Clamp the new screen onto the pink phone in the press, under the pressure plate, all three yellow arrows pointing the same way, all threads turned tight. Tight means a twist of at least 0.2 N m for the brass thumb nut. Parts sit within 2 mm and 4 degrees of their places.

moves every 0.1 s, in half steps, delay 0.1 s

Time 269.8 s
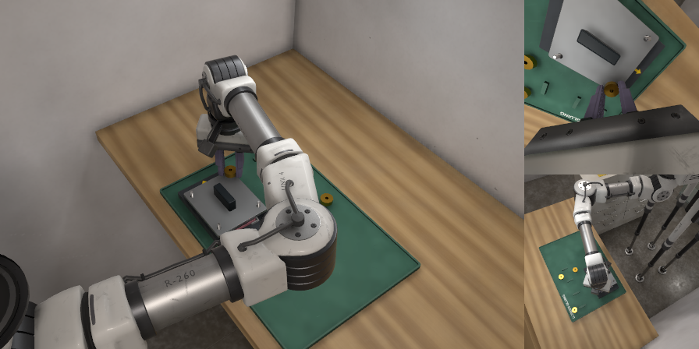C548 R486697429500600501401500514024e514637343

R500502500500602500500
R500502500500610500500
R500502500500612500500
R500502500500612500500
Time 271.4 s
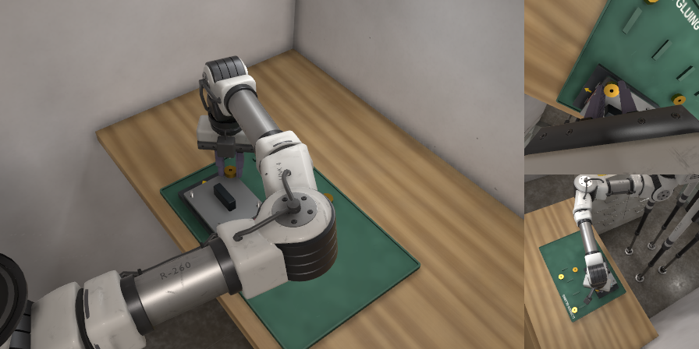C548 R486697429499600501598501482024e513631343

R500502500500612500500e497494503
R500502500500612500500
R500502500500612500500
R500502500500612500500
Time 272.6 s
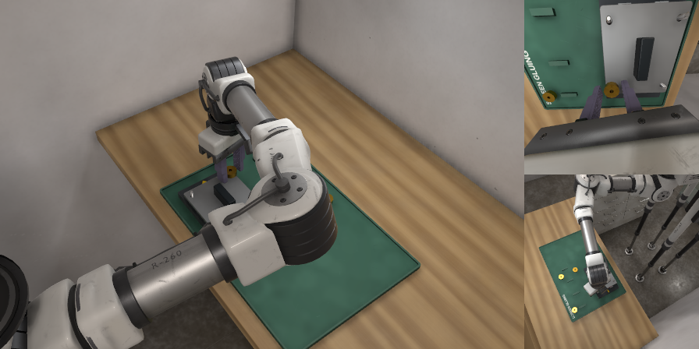C548 R486697429499600501432500426032e512624343

hold
hold
hold
hold
R500500500500462500500
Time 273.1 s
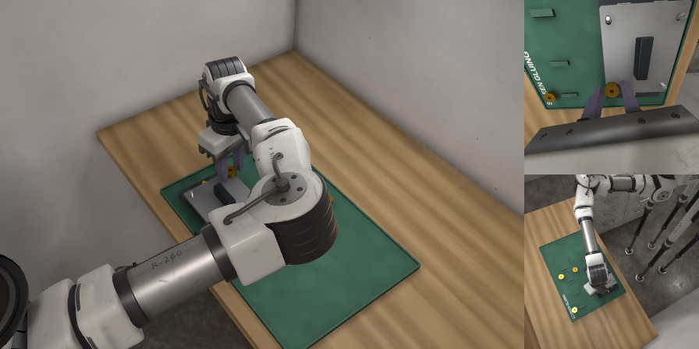C548 R486697429499600501432500427031e511623343

R500500500500424500500e504520501
R500502500500404500500
R501502501500394500500
R500500500500388500500
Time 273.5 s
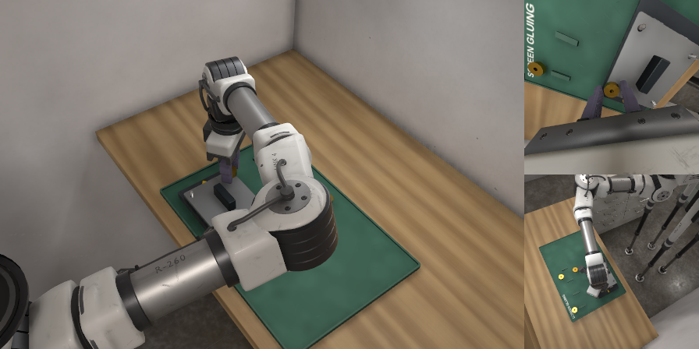C548 R486697429499600501481501402031e512626343

R500500500500388500500
R500500500500388500500
R500500500500388500500
R500500500500388500500
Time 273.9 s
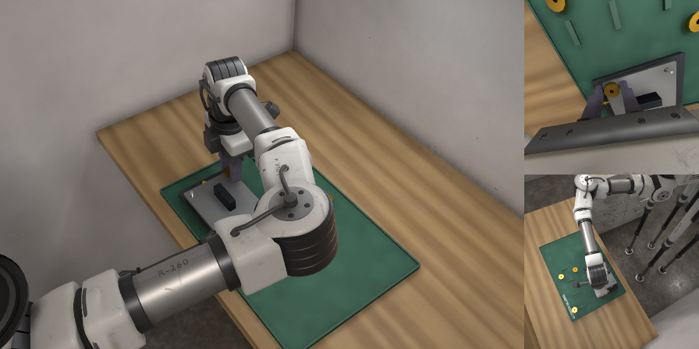C548 R486697429499600501560501420031e513629343

R500500500500388500500
R500500500500388500500
R500500500500388500500
R500500500500390500500
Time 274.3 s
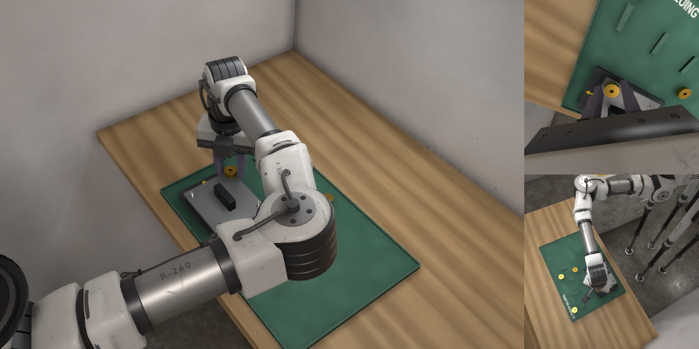C548 R486697429499600500600501491031e513631343

R500500500500390500500
R500502500500388500500
R500502500500388500500
R500500500500388500500
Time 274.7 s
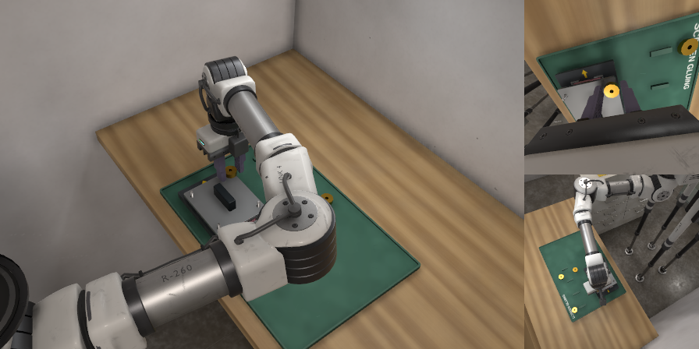C548 R486697429500600501574500567031e513633343

R500498500500388500500
R500500500500388500500
R500500500500388500500e501518501
R500500500499388501500
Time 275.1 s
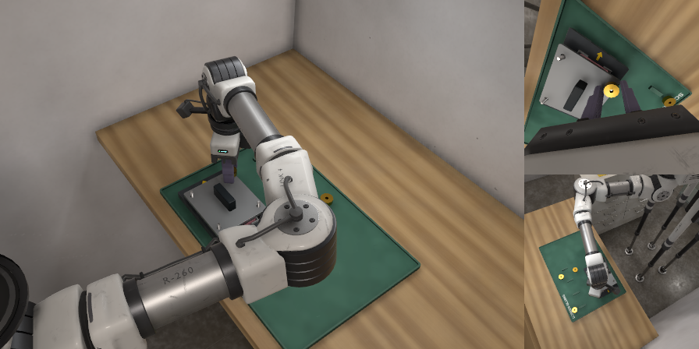C548 R486697429500600501500499600031e514635343

R500502500499388501500
R500500500500388500500
R500500500500390500500
R500500500500398500500
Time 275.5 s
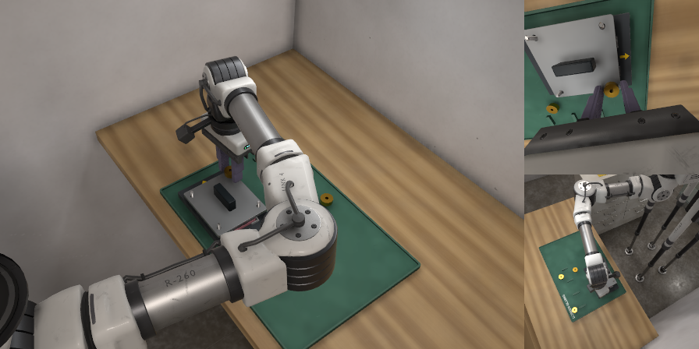C548 R486697429499600501426499568031e514637343

R499500501500412500487
R500500500500446500500
R500500500500478500500
hold
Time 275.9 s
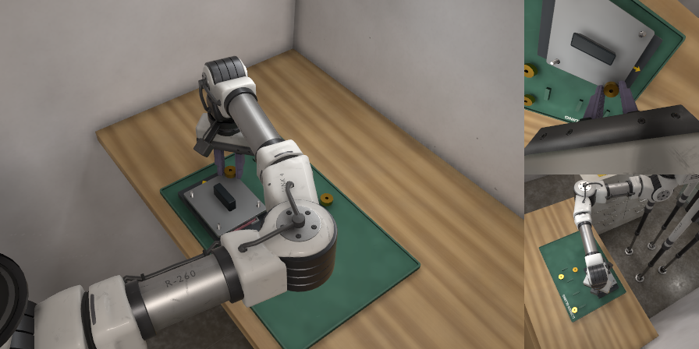C548 R486697429499600501402499522025e514638343

hold
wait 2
R500500500500536500500
R500500500500574500500
R500500500500596500500
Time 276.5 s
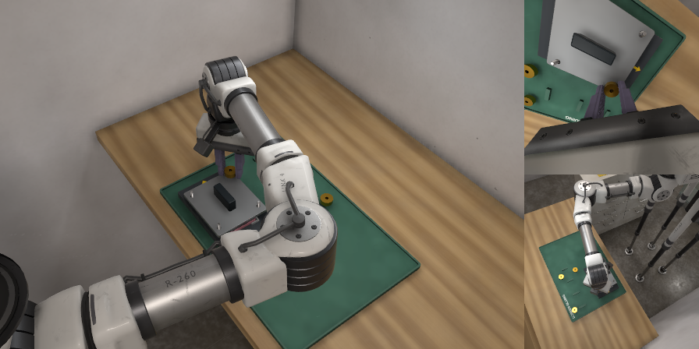C548 R486697429499600501405499530024e514638343

R500500500500606500500
R500500500500612500500
R500500500500612500500
R500500500500612500500
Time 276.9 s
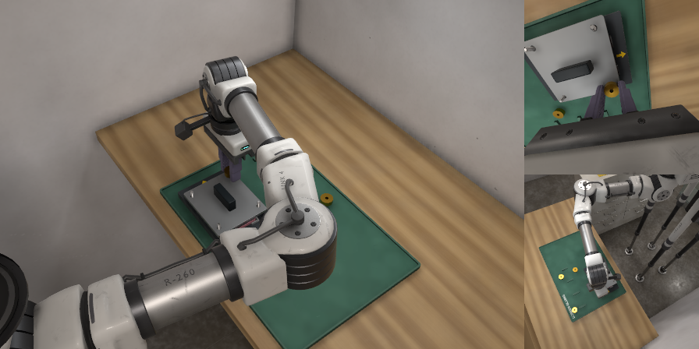C548 R486697429499600501452499588024e514636343

R500500500500612500500e500502500
R500500500500612500500
R499500501500612500500
R499500501500612500500
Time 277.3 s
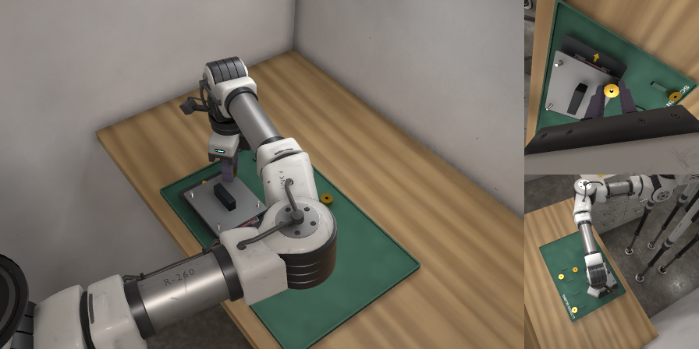C548 R486697429499600501533500595024e514636343

R499500501500612500500
R500500500500612500500
R500500500500612500500
R500500500500612500500
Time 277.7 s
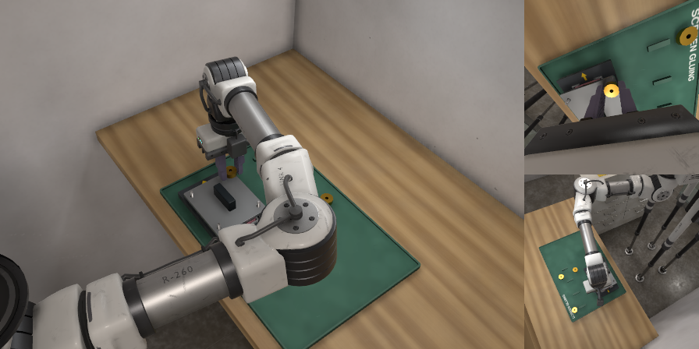C548 R486697429499600501592500539024e514634343

R499500501500612500500
R499500501500612500500
R501500501500612500500
R501500501500612500500
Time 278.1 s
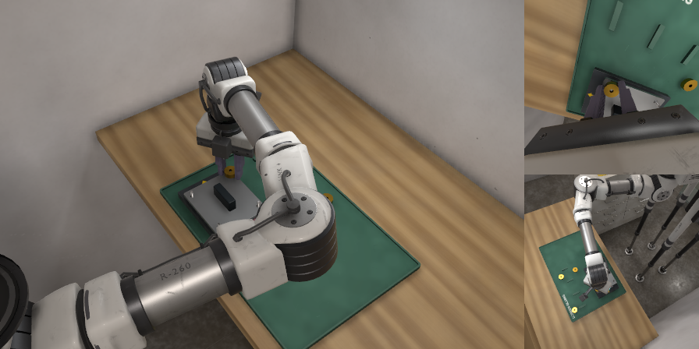C548 R486697429499600501591501459024e513631343

R501500501500612500500
R501500501500612500500
R501500501500612500500
R501500501500612500500e499490499
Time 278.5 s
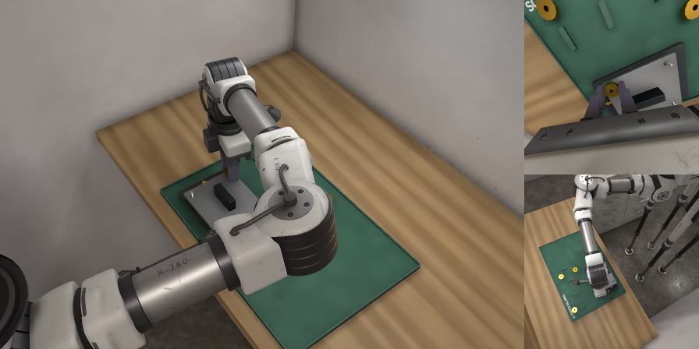C548 R486697429499600501531501405024e513628343

R501500501500610500500
R501500501500602500500
R501500501500588500510
R501500501500556500507
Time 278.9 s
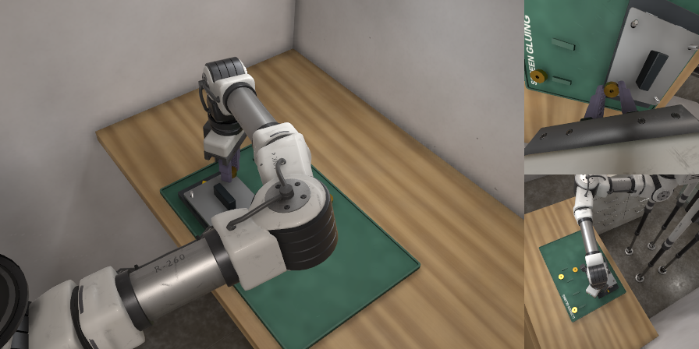C548 R486697429499600501453500412024e512626343

R500500500500522500500
R500500500
R500500500500500500500
hold
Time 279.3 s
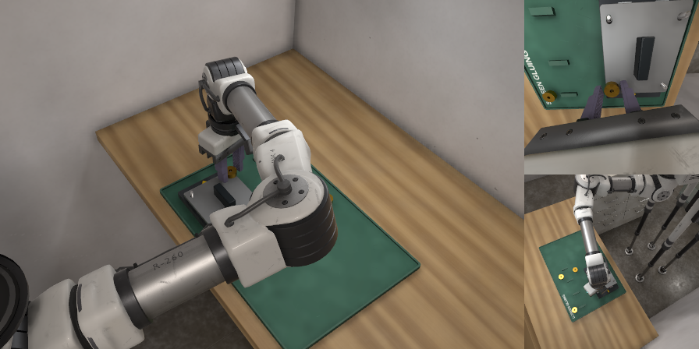C548 R486697429499600501433500426031e512624343

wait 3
R500500500500470500500
R500500500500436500500
R500500500500412500500
R500500500500398500500
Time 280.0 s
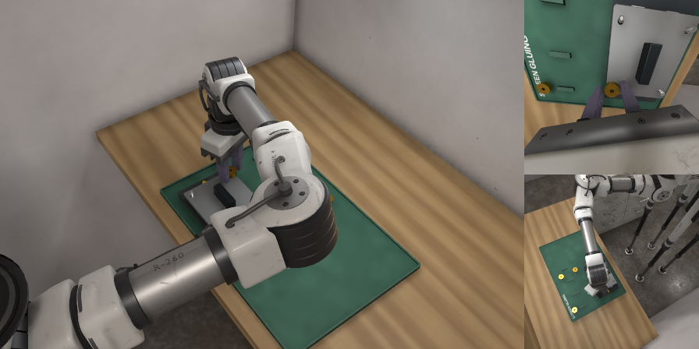C548 R486697429499600501451500413031e512625343

R500500500500390500500
R500500500500388500500
R500500500500388500500
R500500500500388500500
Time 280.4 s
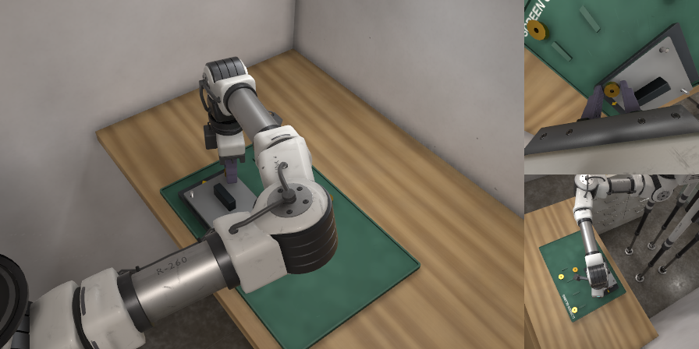C548 R486697429499600501527501404031e513628343

R500500500500388500500e503518500
R500500500500388500500
R500500500501388499500
R500500500501388499500
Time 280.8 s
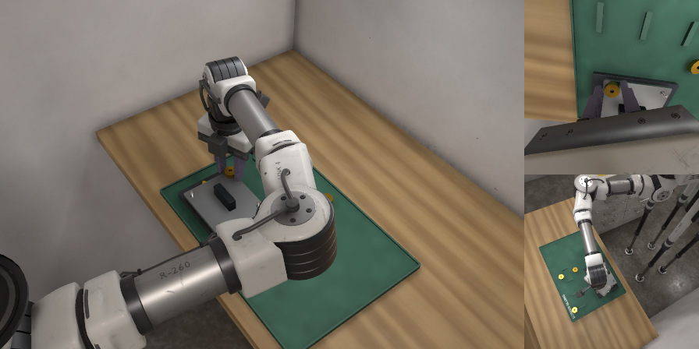C548 R486697429499600500590501456031e513632343

R500500500500388500500
R500500500499388501500
R500500500500388500500
R500500500500388500500
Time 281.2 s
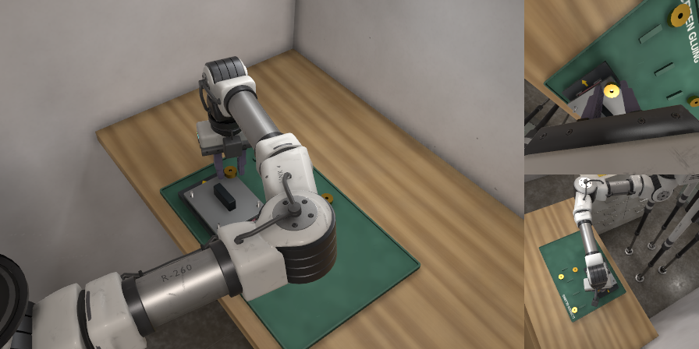C548 R486697429499600501593501537031e513633343

R501500499500388500500
R500500500500388500500
R500500500500388500500
R499500499500388500500
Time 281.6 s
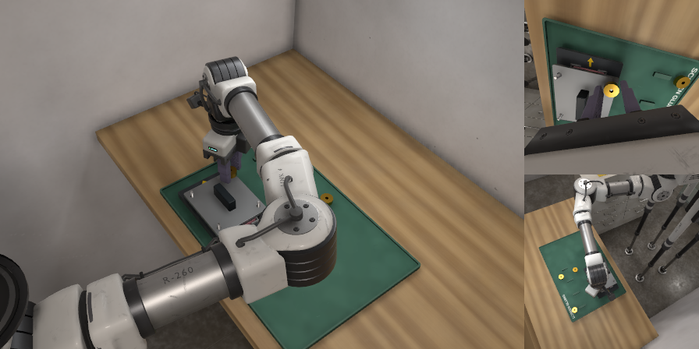C548 R486697429499600501536500593031e514635343

R500502500500388500500
R500502500500392500500
R500500500500404500500e500512503
R500500500500422500487
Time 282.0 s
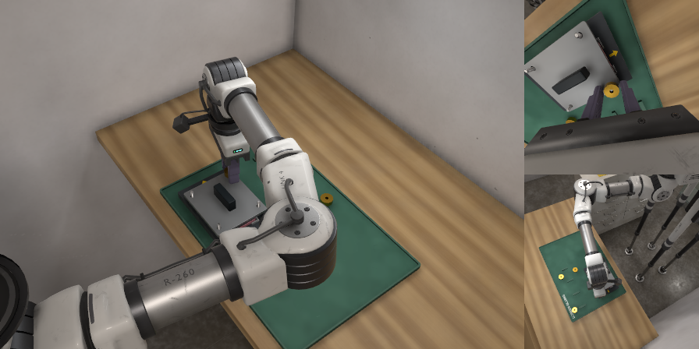C548 R486697429499600501456499590031e514636343

R500500500500454500500
R500500500500482500500
hold
hold
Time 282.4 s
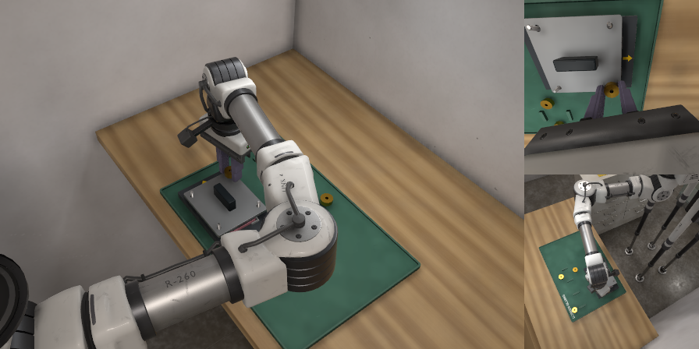C548 R486697429499600501425499567025e514638343

R500500500500500500500
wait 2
R500500500500530500500
R500500500500564500500
R500500500500588500500
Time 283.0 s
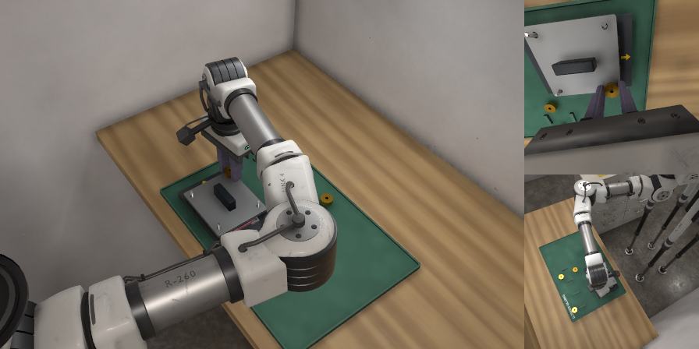C548 R486697429499600501436499577024e514637343

R500500500500602500500
R500500500500610500500
R500500500500612500500
R500500500500612500500
